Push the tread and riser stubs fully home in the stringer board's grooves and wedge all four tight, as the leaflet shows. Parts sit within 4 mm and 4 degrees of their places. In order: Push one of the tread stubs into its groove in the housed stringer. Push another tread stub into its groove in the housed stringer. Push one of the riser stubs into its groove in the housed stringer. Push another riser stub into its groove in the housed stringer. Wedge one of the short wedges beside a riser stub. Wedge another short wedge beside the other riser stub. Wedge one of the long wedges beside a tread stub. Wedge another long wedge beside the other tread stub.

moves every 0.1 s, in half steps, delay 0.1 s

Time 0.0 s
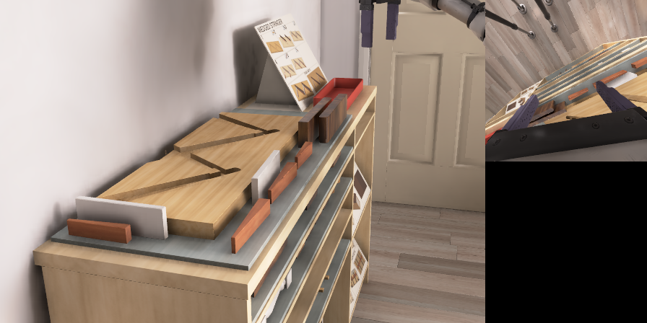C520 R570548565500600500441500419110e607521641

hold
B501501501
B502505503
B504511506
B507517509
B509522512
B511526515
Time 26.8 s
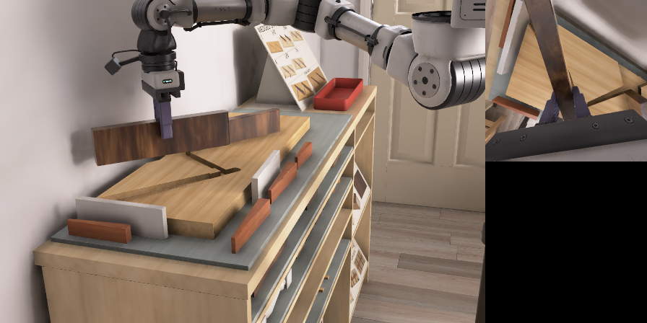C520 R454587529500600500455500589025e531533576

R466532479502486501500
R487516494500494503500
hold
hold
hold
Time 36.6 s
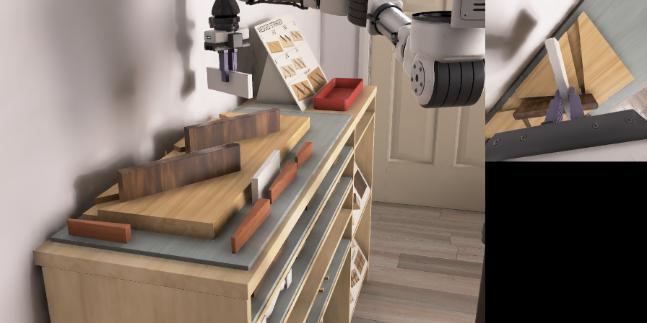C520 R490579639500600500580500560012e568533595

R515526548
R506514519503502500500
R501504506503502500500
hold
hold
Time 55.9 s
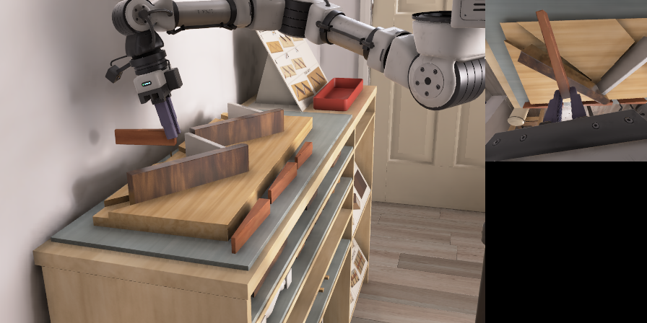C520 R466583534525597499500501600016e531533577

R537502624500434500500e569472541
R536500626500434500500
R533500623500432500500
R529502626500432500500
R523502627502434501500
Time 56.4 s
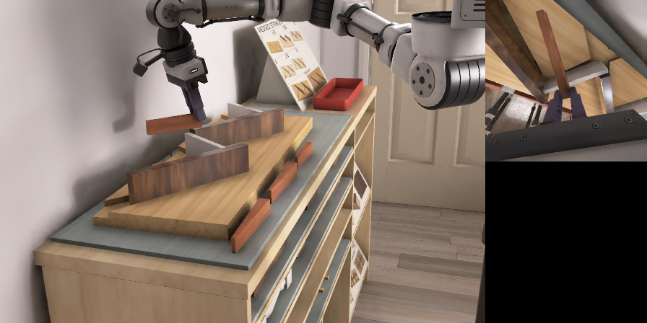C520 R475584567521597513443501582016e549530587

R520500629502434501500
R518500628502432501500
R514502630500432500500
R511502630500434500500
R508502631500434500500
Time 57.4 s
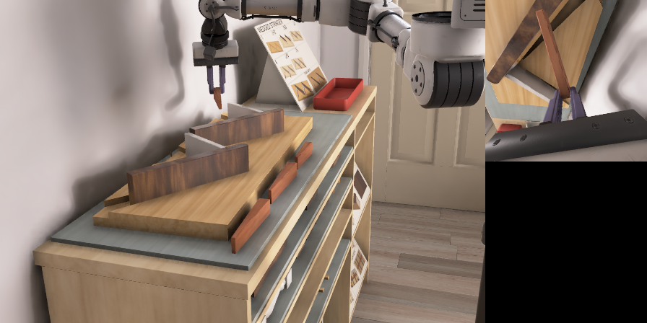C520 R481584635494597524403500477016e571538597

R495514621502436501500
R495526609502444501500
R495532580502458501500
R497528549502474501500
R497516522502488501500
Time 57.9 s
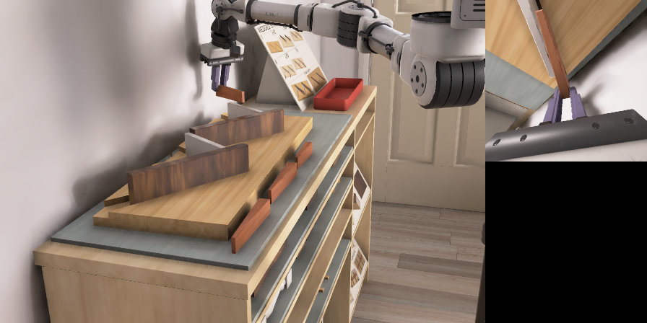C520 R480590660483597520422500438016e563545596

R498506506500496500500
hold
hold
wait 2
R498500499
R497500498
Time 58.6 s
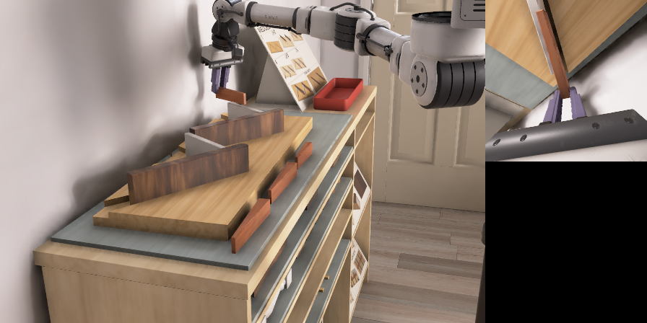C520 R480590660483597520422500437016e562545596

hold
hold
hold
R500528503
R499558504
R499576502
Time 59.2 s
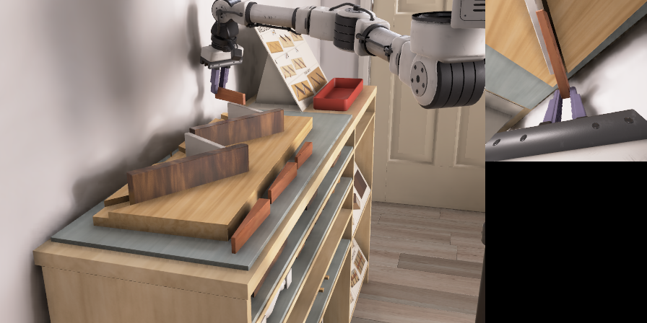C520 R480594661483597520422500437016e562548596

R498572499
R500550500
R502530501
R500514500
R501508498500500500510
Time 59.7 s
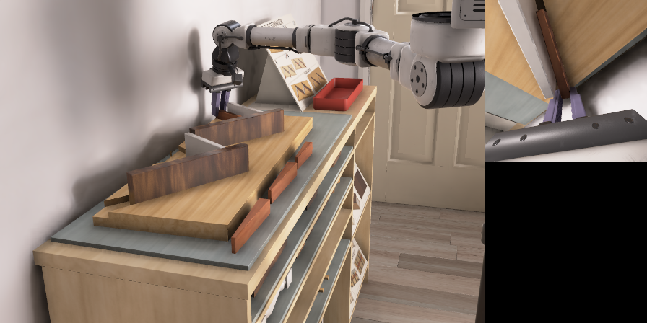C520 R480608661483597520422500437016e563554597

hold
hold
hold
hold
hold
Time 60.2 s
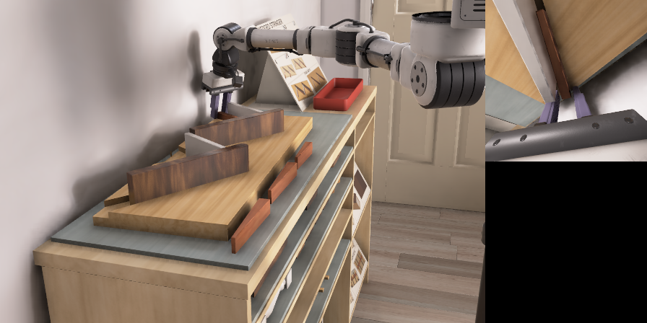C520 R480608661483597520422500437026e563554597

R499500502502500501500
R491498509509502511500
R482498515518506523500
R480496518523506526500
R481494516523506526474
R488496511515504518500
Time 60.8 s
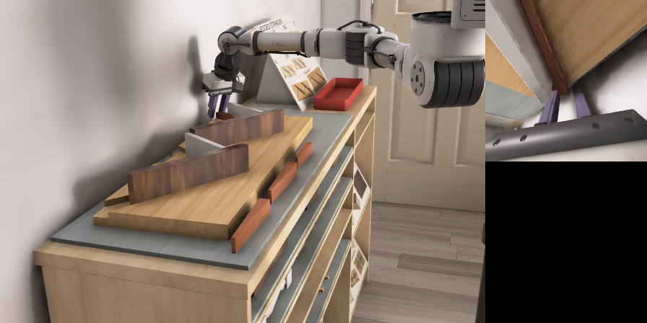C520 R477608664471590533420496440026e573555599

hold
hold
R500500500
hold
R501500498498500499500
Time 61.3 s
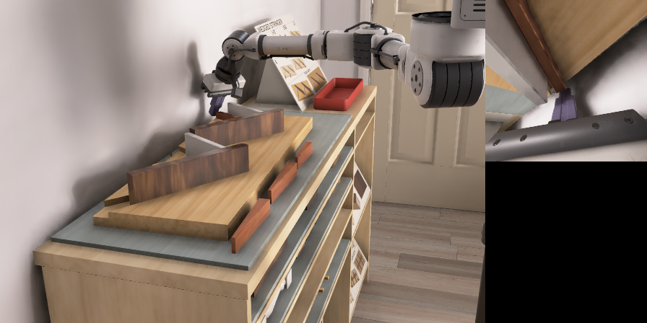C520 R475607665467586537420495441000e574556599

R508502489494500488500
R516504477487500476500
R522502469481500467500
R526502467480500466500
R522500469486500475500
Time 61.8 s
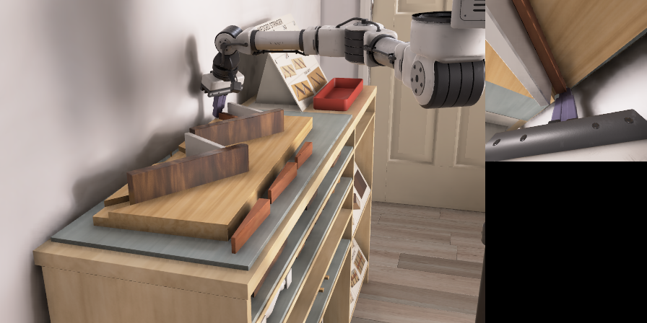C520 R480608659485595526419503441000e566553597

R518500474490500486500
R519500477493500493500
R518502478495500497500
R515502482497500498500
R510500485
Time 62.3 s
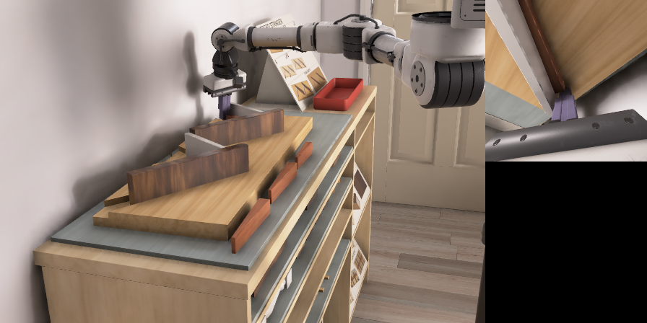C520 R484608653492597521420506440000e569551598

R507500490
R505500493
hold
hold
hold
R497502505
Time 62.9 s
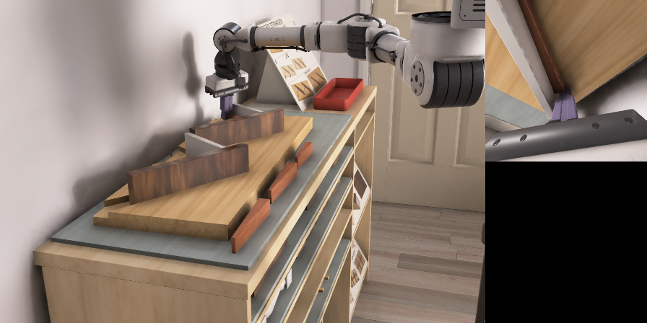C520 R485608652492597521420506440000e570551598

R494498513
R492484511
R495466507
R499440502
R503420500500502500500
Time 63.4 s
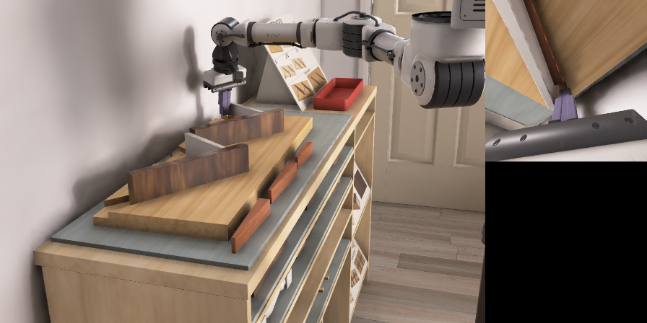C520 R484601653492598520420506440000e567548597

R511424491500506500500
R523442477500514500534e533474501
R545468453500524503500
R566488431500534503500
R581498415499542504500
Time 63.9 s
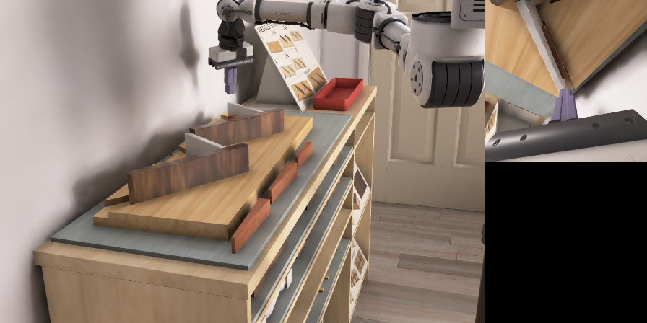C520 R493589644494597522411505454000e580541598

R586498409499546504500
R590500407500548503500
R591500405499548502500
R592502404500548503500
R589506404500548503500
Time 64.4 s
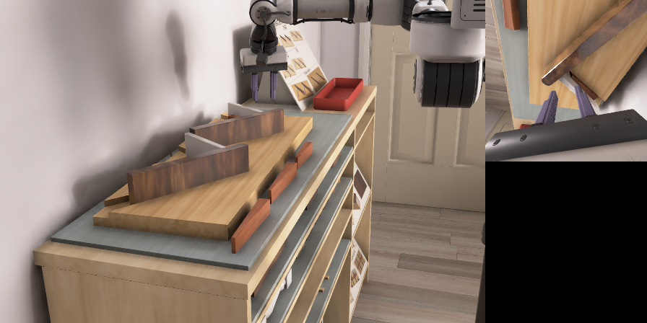C520 R518589618501597526400501499034e605535596

R588526406500548503500
R585546411499546502500e566510483
R570568425499538502500
R550578442499528502500
R529566466500516500500
